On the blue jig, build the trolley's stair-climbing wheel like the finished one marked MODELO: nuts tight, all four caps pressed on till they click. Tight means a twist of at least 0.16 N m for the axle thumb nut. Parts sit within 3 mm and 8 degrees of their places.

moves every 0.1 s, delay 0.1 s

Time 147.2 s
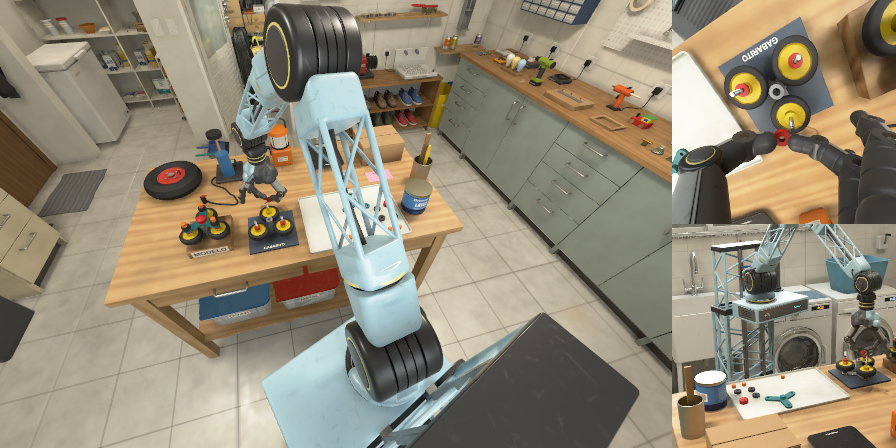C550 R435674429501600499404501527012t500479658i530595676m500515660r470595676e491534358

hold
R500500500
hold
hold
hold
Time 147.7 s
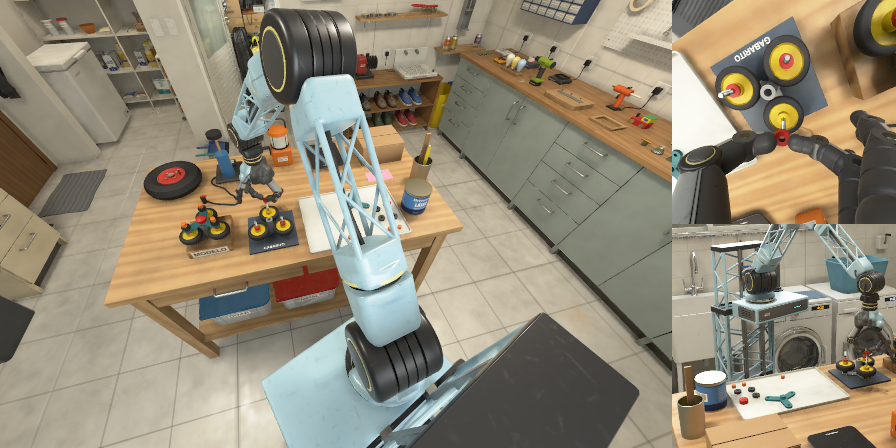C550 R434675429500600500404500527012t500479658i530595676m500515660r470595676e491534358

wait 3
R500505500
R499509500
R499511500
R500510500
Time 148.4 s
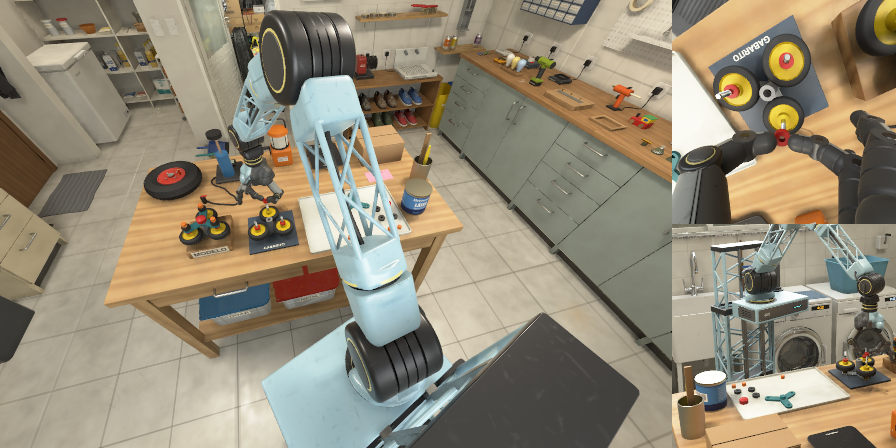C550 R433677429500600500404500527012t500479658i530595676m500515660r470595676e490535359

R500512500
R500515500
R500517500
R500516500
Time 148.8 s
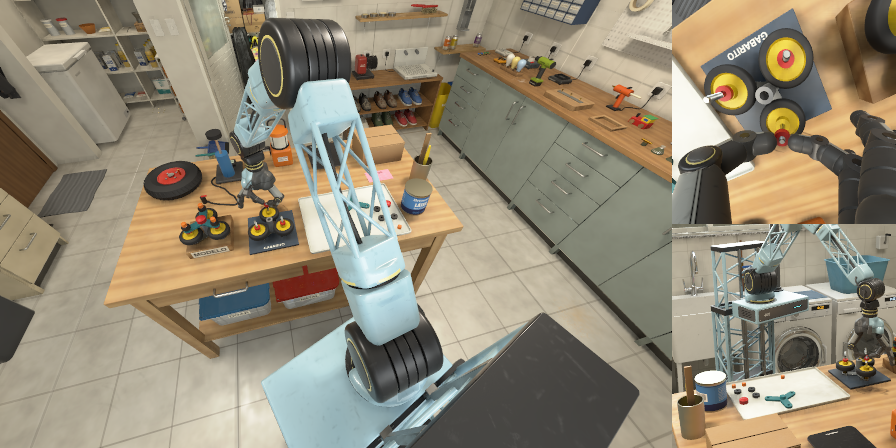C550 R433683429500600500404500527012t500479658i530595676m500515660r470595676e488538362

R500513500
R500511500
R500506500
hold
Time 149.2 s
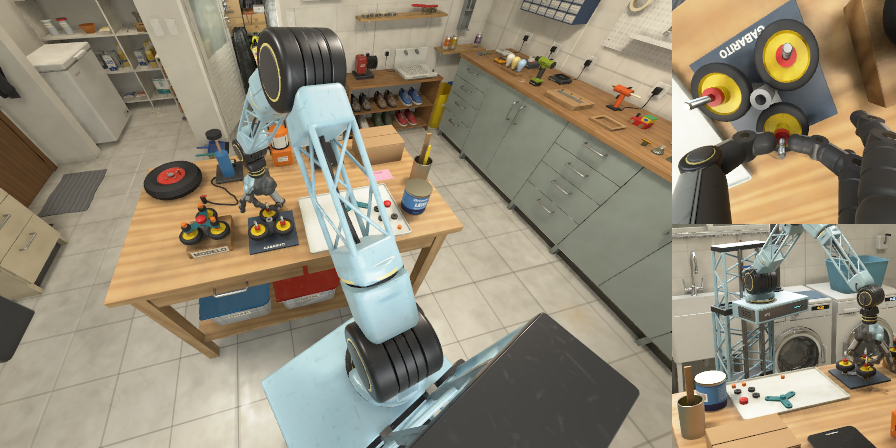C550 R433689429500600500404500527012t500479658i530595676m500515660r470595676e487540364

hold
Rt500503499m500496498
Rt500500499m500499500
Rt500499500m500501500
hold
Rt500498500m500502500
Rm500502500
Rt500495500i500505498m500506500r500505497
Rt500492500i500517491m500510500r500516492
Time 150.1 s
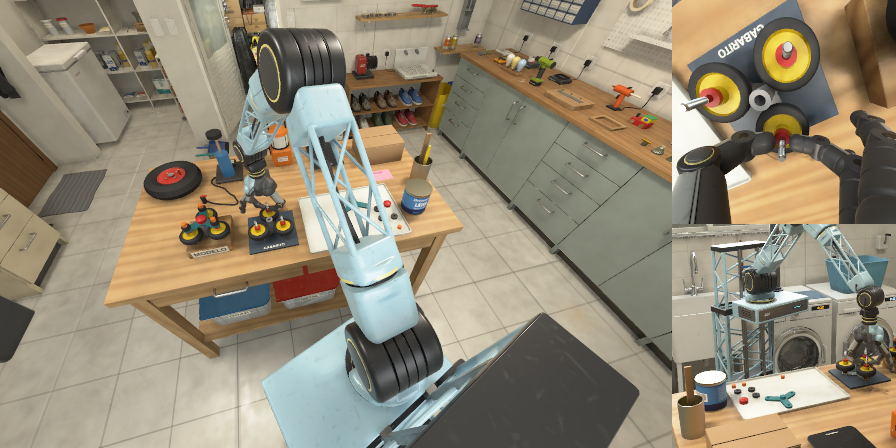C550 R433689429500600500404500527016t500477658i530595676m500517660r470595676e487540364

Rt500494500i500520489r500517491
Rt500498500i500518488r500519488
Ri500513490r500514489
Ri500509492r500511491
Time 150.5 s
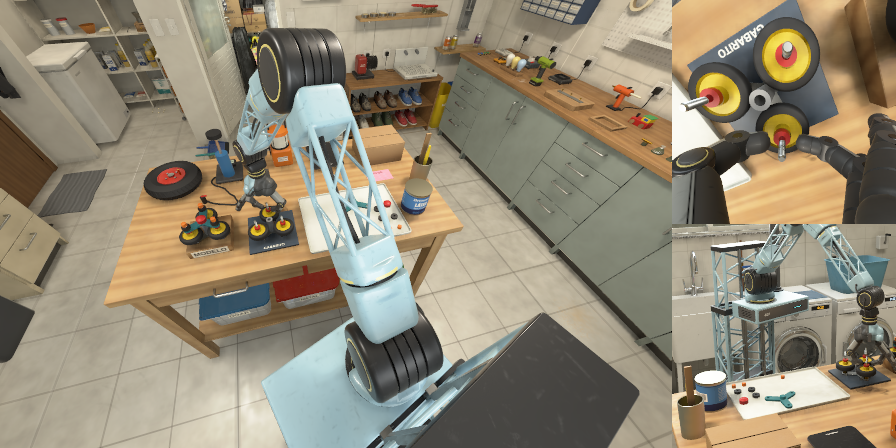C550 R433689429500600500404500527031t500471658i530616664m500526660r470616664e487540364

Ri500506495
hold
R500493500r500502499
R500482500i500501499
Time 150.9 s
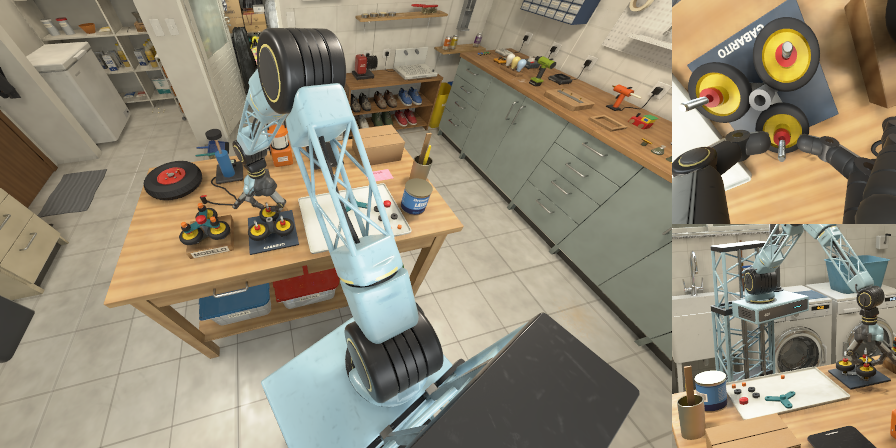C550 R433688429500600500404500527031t500472658i530624657m500526660r470624658e487540363

R501469499
R502458499
R513461504500498500500
R533476510500495500500
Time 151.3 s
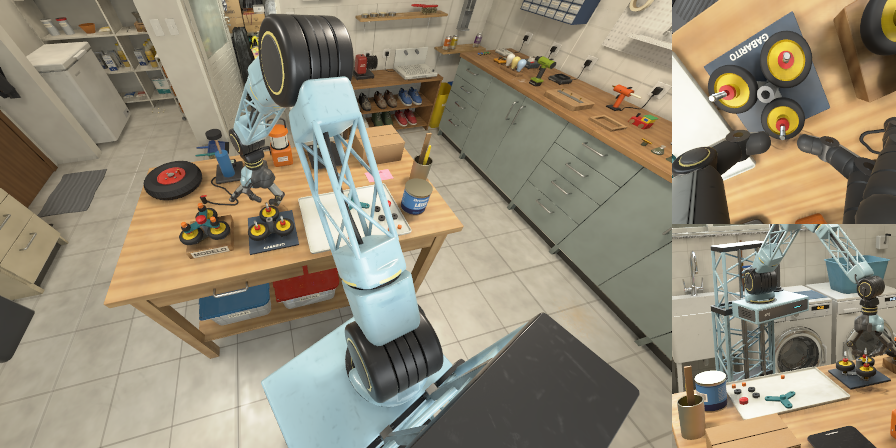C550 R434674429500600500404500527031t500472658i530625657m500526660r470625657e492533357

R547491514500493500500
R551497516500491500500
R551501514499491500500
R551503514499492500500
